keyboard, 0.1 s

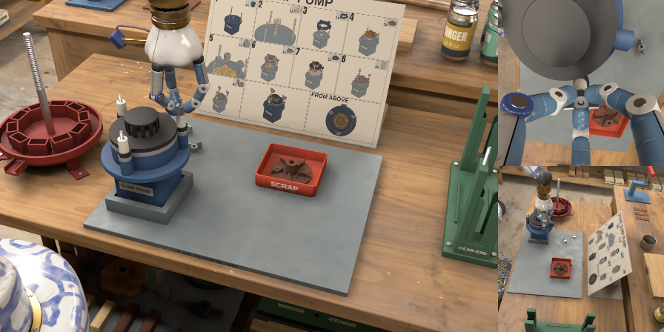R -116 520 828, 1 100 1, 61 -1 80, 11, tips 0 -13 145, 12 6 145, -12 7 146. Base. Camera 1530, 0 62 79, 100 -1 0

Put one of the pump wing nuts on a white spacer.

> x11 thumb 0 -3 1 index 6 2 2 middle -7 4 4
